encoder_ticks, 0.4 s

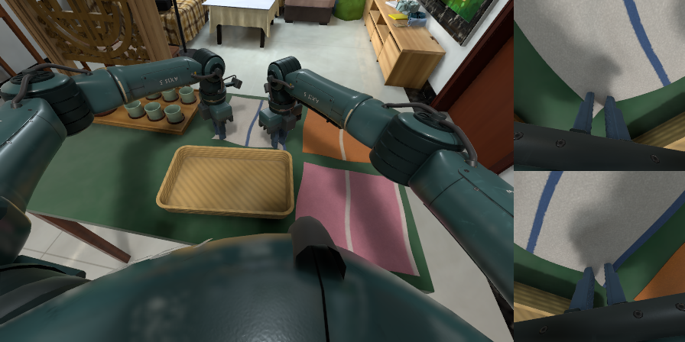R joints 77 -11 -82 36 -106 87 0, 563 48 14, 0 -1 -100, 72 -69 1, 16. L joints 79 34 -88 70 -97 83 -8, 565 231 14, 0 0 -100, -69 -72 0, 17. Torso joints 286. Base. Head 12 52. Camera 102 16 456, 60 13 -79, 21 -98 0
2928,1926,1118,2457,838,3035,2051,16,2949,2440,1043,2843,945,2993,1956,17,286,0,0,2048,2185,2639

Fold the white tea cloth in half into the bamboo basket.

2925,1929,1117,2463,837,3033,2056,10,2947,2440,1044,2842,945,2990,1956,11,285,0,0,2048,2185,2639
